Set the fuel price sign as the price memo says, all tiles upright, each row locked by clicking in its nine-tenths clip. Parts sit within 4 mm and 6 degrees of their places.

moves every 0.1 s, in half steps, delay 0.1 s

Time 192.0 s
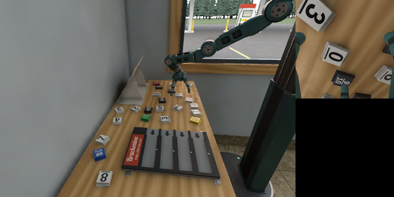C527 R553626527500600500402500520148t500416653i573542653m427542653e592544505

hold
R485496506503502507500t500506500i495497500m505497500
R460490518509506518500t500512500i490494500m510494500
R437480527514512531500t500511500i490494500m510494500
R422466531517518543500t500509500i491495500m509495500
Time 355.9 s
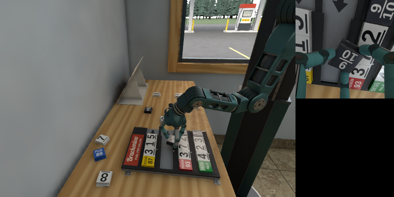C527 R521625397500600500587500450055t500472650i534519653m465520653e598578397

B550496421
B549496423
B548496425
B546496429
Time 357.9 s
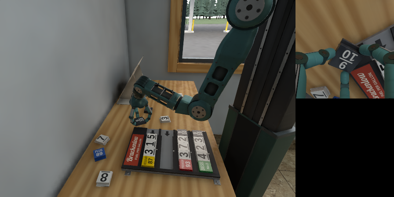C527 R486625433500600500536500407055t500472650i534519653m465520653e550579387

R579506454500562500500
R565516462500552500500
R544524475498534498500
R522518489498518498500
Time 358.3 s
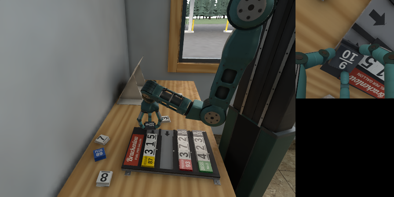C527 R500627424499600501496501400055t500472650i534519653m465520653e560581381

hold
hold
hold
R500508498494498499500
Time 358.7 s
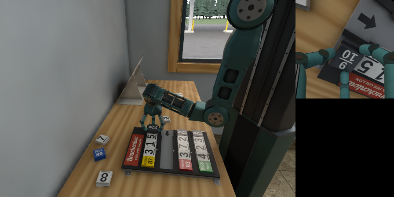C527 R503629423500600500488500401055t500472650i534519653m465520653e562581380

R498518500490500501500
R498518500494500501500
R498512498
R500508498
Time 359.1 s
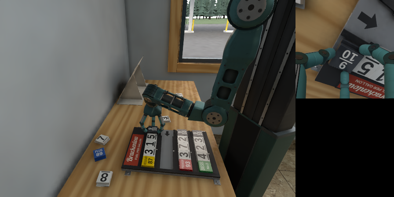C527 R503632423500600495489495401055t500472650i534519653m465520653e561581381

R502506498
R506504499
R506502499
hold
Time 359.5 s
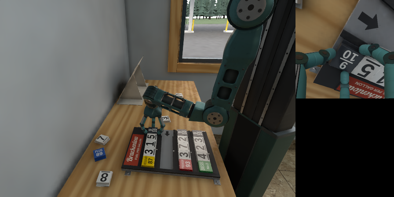C527 R503633423499600496489496401054t500473650i533519653m465520653e562581380

hold
Rt500502499i483490494m517490494
R502502498t500495501i491495497m510494497
R500500498t500488502i500500499m502499499
Rt500486502i503502499m499501499
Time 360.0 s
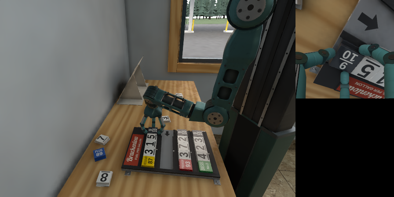C527 R503633423499600496489496401058t500468651i533519653m464521653e562581380

R498498500i504502500
R500490500498500500500
R499474494494500501500
R495464489488502502500
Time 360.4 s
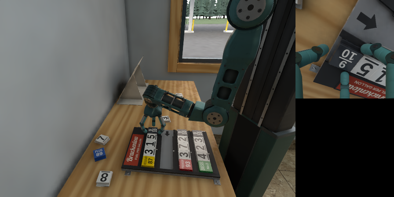C527 R503631422499600493489493401068t500458652i537521653m463521652e561581381

R497468490482502502500
R497478490480500501500
R495490473482500502500
R494500455486500502500
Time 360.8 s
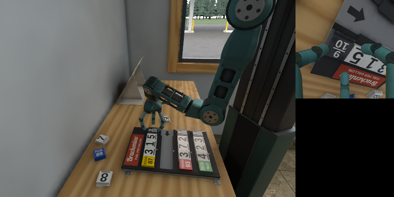C527 R502626419498598481488481403068t500458652i537521653m463521652e559580382

R495510459492500501500
R499516476
R499520490498500500500
R498520498
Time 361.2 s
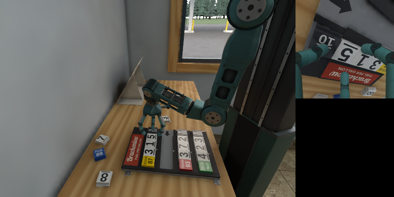C527 R502629411497597476488476404067t500459652i537521653m463521652e560581381

R500520500
R499524496
R499522494t500495503
Rt500494503
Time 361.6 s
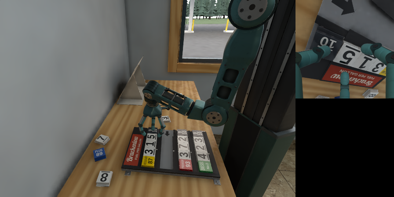C527 R502630412497598478488478403065t500462650i537521653m463521652e560581381

Rt500493504
Rt500491504
R497516492t500488504i502501500m498501501
R487498488494494501500t500480503i507504500m493504501
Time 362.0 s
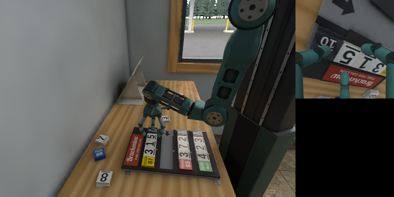C527 R502629412497598479488479403066t500461652i537521653m463521652e560581381

R472480482496486501500t500472501i511507500m489506500
R441474476501472506500t500473499i511506500m489506500
R418474467507460509500t500493499
R406486459509454507500t500505499
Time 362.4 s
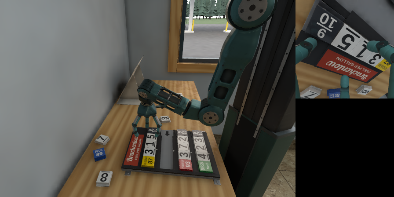C527 R490625407498598481508481402103t500433653i548528653m452528653e554580382

R403498457511452508500t500509500
R401504457511452508500t500506500
R401506459511450508500t500503500
R401506459511450506500
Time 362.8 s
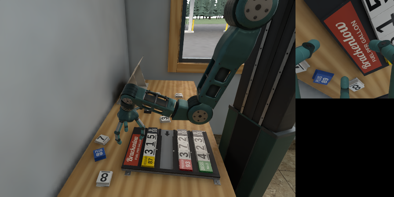C527 R471625399499599488539489409098t500442653i549528653m451529653e545578381

R401506459512452504500
R401508459510452503500
R406512460510454503500
R427518468508464503500
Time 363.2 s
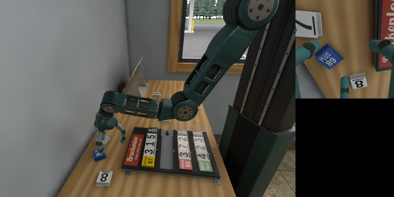C527 R450627390501600496570497429098t500443653i549528653m451529653e530572379

R452522480506476503500
R477516491502488502500
hold
R502500502500500502500
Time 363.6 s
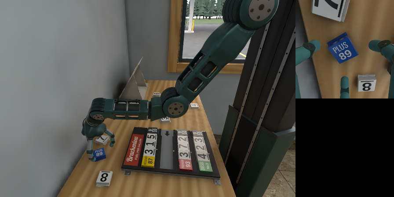C527 R441630386501600500580499441098t500443653i549528653m450529653e520567377

hold
R500504502t500502500i498499500m502499500
R499520504t500507500i493496500m507496500
R499532504500498500500t500511500i490494500m510494500
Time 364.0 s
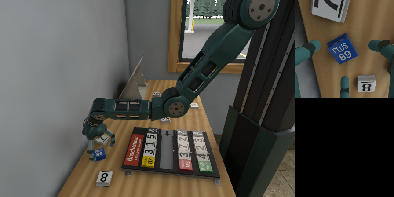C527 R441632386500600500580500441093t500445653i547527653m453527653e521567377

R501530504t500511500i490494500m510494500
R502520502t500511500i490494500m510494500
R500510500t500512500i490494500m511494500
Rt500512500i489494500m511494500
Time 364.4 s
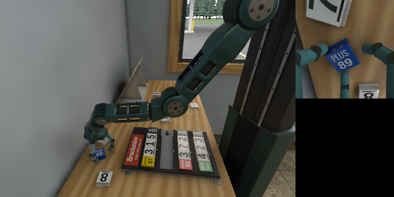C527 R441637387500600500581500441064t500460653i535520653m465520653e520567377

Rt500513500i489494500m511493500
Rt500501499m502499499
Rt500505498i496498498m508496497
Rt500510496i493496496m514492494
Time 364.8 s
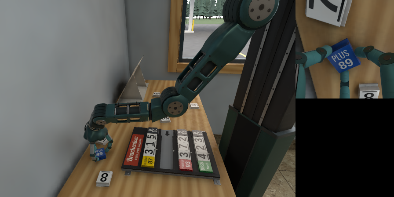C527 R441637387500600500581500441051t500464653i525515653m468518653e520567377

Rt500514495i490494494m518490493
Rt500513496i491495496
R502494500500502500500
R503470504502508502500
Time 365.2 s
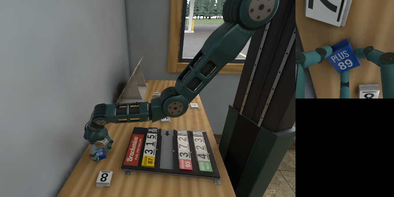C527 R441636387500600500581500441049t500465652i524514651m469518653e520567377

R511446511501520506500
R527442526498552514500
R543452542495580522500
R550468549492594527500
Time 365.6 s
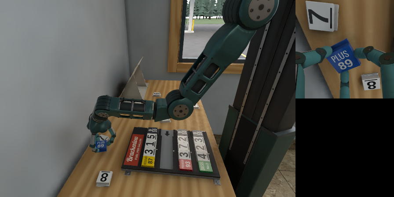C527 R445626391492600500561505421049t500465652i524514651m469518653e525570377

R552484551490600529500
R554492549486602528500
R555494545482600530500
R555494541480598532500
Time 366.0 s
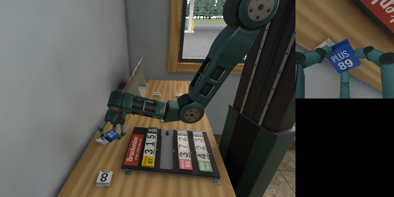C527 R456622401471596505490502401049t500465652i524514651m469518652e535575379

R557494542476596533500t500513496i493496498m516489494
R558494538471594535500
R558496536467592536500
R558496534465588538500
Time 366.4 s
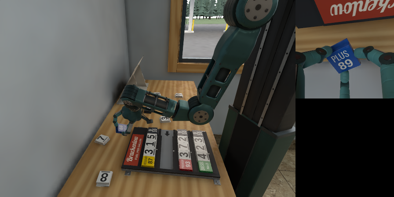C527 R469620411451586516426468441049t500465652i524514651m469518653e548579381

R559496530463588539500m516489494
R559498526459586539500m516489494
R559498524455586536500m516489494
R562498522449586534500m516489493
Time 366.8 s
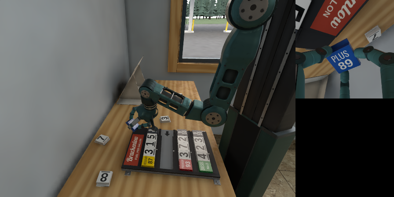C527 R482619418441576527424436511049t500465652i524514651m469518653e562581380

R560500520446584529500m516489493
R558502518444584525500m516489494
R554502515443584519500m516489494
R553502511442584515500m516489494
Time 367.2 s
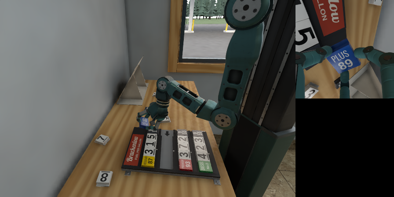C527 R494620421444577532459441569049t500465652i524514651m469518652e569581377

R551504509442584509500m516489494
R552506507443586501500m516489494
R552508507444588493500m516489494
R550510504446588485500m516488494
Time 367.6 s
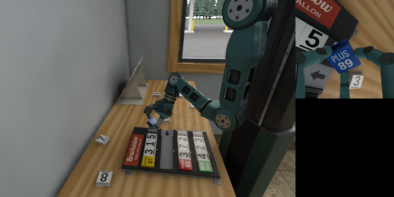C527 R508621423465590526526483595049t500465652i524514651m469518652e570581373

R548514504450588481500i493497498m516488494
R548518502454590478500m516488494
R547524498461588477500m516488494
R535532496471570478500m516488494
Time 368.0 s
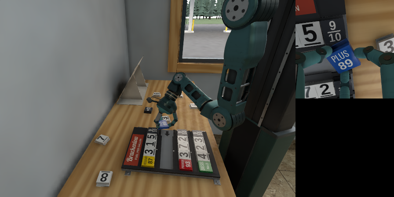C527 R517624423489599509575503566049t500465652i524514651m469518652e569581374

R523538497482548484500m516488494
R512524500493524493500m516488494
R504508499m516488494
Rm516488494
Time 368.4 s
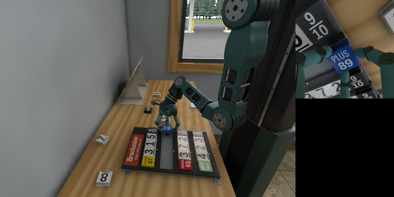C527 R522631423499600498592501540049t500465652i524514651m469518652e570581373

Rm516488494
R500502500m516488494
R500510500i493497498m516488494
R498518498i493497498m516488494
R500516498i493497498m516488494
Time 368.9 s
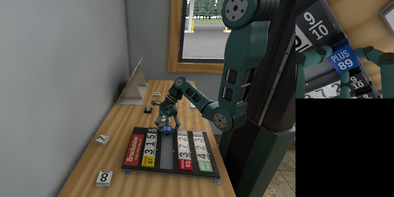C527 R522632422499600499592501540049t500465652i524514651m469518652e570581372

R504510499i493497498m516488494
R506508499i493497498m516488494
R508508499i493497498m516488494
Ri493497498m516487494
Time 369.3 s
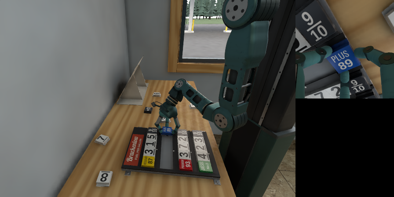C527 R522633422498600499591502540049t500465652i524514651m469518652e570581372

Ri493497498m515488494
R502504500500500498500i493497498m515488494
Ri494497498m515488494
Rt500510497i495498498m512491496
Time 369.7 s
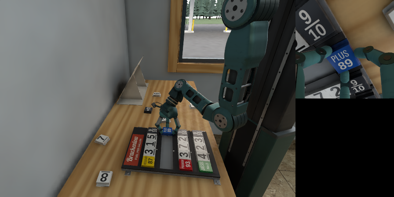C527 R523634422500600499592501540049t500465652i524514651m470518652e570581372

R502502498t500504499i498499499m504497499
R501502496t500499500i501500500m499500500
Rt500499500i501501500m499501500
R501502496t500499500i502501500m498501500
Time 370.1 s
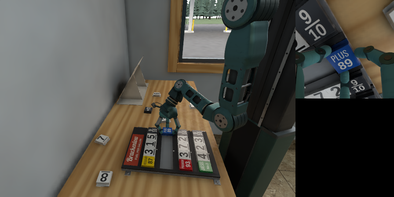C527 R523634422500600499592501540052t500463652i525515651m469518652e570581372

R499502494t500498500i502501500m498501500
R497500492498500500500t500495500i507504501m494503501
R497496479488502500500t500493500i509505501m493504501
R495492463479502503500t500495500i508505501m493504501
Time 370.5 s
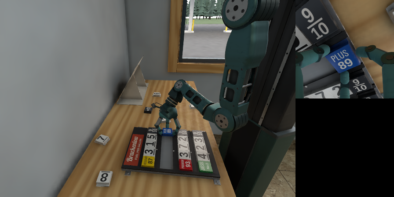C527 R522634419500600495592502539063t500458652i531518652m464521652e570581372

R495494449484500502500t500499500i505503500m499501500
R494498439t500502500m501499500
R492500434
R493500443t500501500
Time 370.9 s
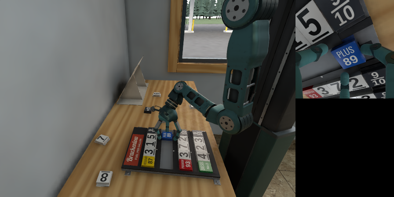C527 R521633408499599488592506539069t500457652i536521652m462522653e573580368

R496500467
R499500490
hold
hold
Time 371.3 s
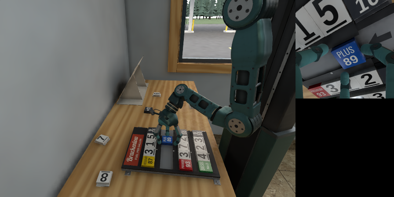C527 R520633402499599488592506539068t500458652i536521652m463521653e578579364

R501480510t500497500i503502500m498501500
R501460526502498500500t500491500i508505500m493504500
R503462557504492501500t500486500i512507500m488507500
R503476585506490501500t500488500i511506500
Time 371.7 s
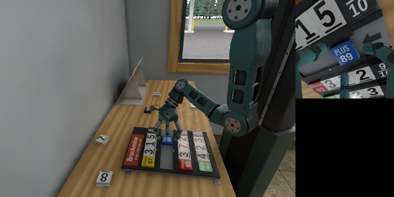C527 R521627409499599490591506542083t500449652i543525652m457525653e573580368

R503490599506488499500
R505500603506488499500
R505502603508488499500
R505502601508488499500
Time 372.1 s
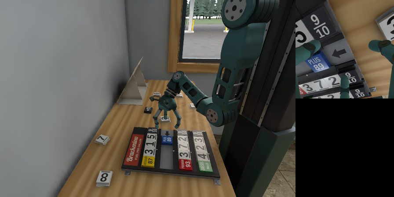C527 R521626431499600494587504550097t500443652i549529652m451528653e564581384

R505506600508488499500
R504510595508488499500
R502518575506490499500
R502524549504494499500
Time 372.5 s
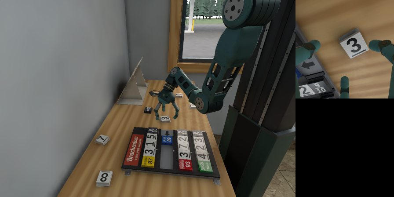C527 R522628450500600499582501557098t500443652i550529652m451528653e560578397

R501516522
hold
hold
hold
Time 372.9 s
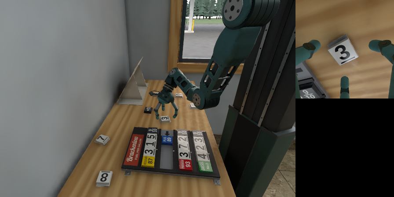C527 R522630454500600500581500558098t500443652i550529652m451528653e558577403

hold
R500518500t500506500i495497500m505497500
R502534500t500512500i490494500m509495500
R502530500t500512500i489494500m510494500
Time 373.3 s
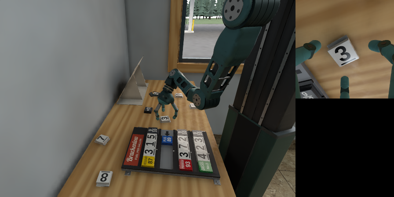C527 R523634454500600500581500558087t500448652i545526652m455526653e558577402

R500518500t500512500i490494500m510494500
Rt500512500i490494500m510494500
R500502500t500512500i490494500m511494500
Rt500512500i490494500m511494500
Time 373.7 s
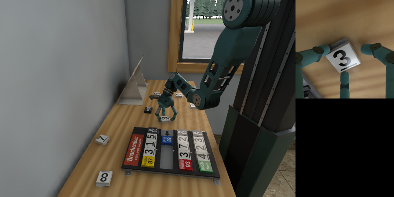C527 R523637454500600500581500558058t500464653i533519652m467519653e558577402

Rt500506500i490494500m501500500
Rt500503499i498499499m504498498
Rt500507497i495497497m511494496
Rt500512496i491495496m518490494
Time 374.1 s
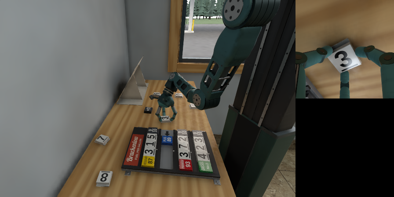C527 R523637454500600500581500558052t500465653i527515652m467519653e558577402

Rt500513496i489494496m518489494
R498496498
R499474492t500513496
R499450478500504500500
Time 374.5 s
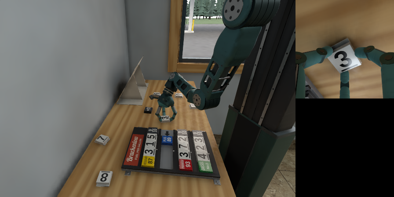C527 R523636454500600500581500558050t500466653i525515651m468518652e558577402

R498446441500512502500
R498458405498518502500
R499480385498522500500
R497502383498522500500
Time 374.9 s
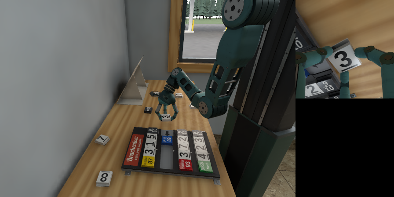C527 R522626436499600500588501548050t500466652i525515651m468518652e564581385

R498520411498516502500
R499530445498510502500
R501522476i493497498m517489494
R501508494500502500500i496498499m516489494
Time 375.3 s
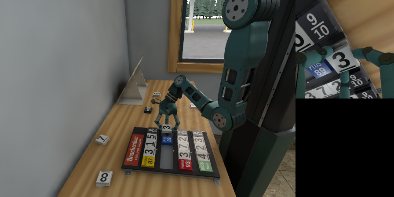C527 R522630422499600499592501540047t500466652i521512650m468518652e570581372

Ri497499499m516489494
Ri497499499m516488494
R500502500498500500500i497499499m516488494
R499512504494498501500i497499499m516488494
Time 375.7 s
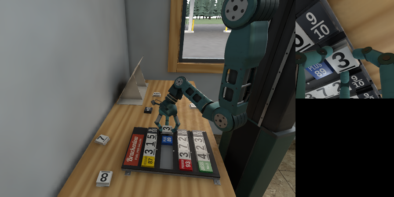C527 R522630422499600499592501540047t500466652i522513650m468518652e570581372

R499520510490498501500i497499499m516488494
R501516508492500501500t500509498i492495497m511494497
R506512503496500499500
R510510497m501499501
